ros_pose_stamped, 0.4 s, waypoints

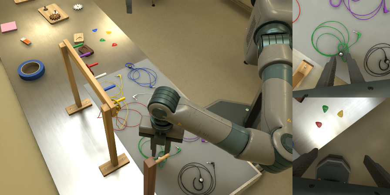R 682 -33 173, 0 0 -100, 0 -100 0, 128. L 418 660 49, -1 0 -100, -100 -2 1, 28. Camera 373 1110 847, 13 -64 -75, -98 -21 1
right_pose: {position: {x: 0.6815, y: -0.0332, z: 0.1729}, orientation: {x: 1.000, y: 0.000, z: -0.001, w: 0.001}}
right_gripper: {position: 0.1280}
left_pose: {position: {x: 0.4176, y: 0.6604, z: 0.0490}, orientation: {x: 0.712, y: -0.702, z: -0.004, w: 0.003}}
left_gripper: {position: 0.0284}

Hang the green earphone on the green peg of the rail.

right_pose: {position: {x: 0.6815, y: -0.0332, z: 0.1728}, orientation: {x: 1.000, y: 0.000, z: -0.001, w: 0.000}}
left_pose: {position: {x: 0.4184, y: 0.6614, z: 0.0177}, orientation: {x: 0.712, y: -0.702, z: -0.004, w: 0.002}}
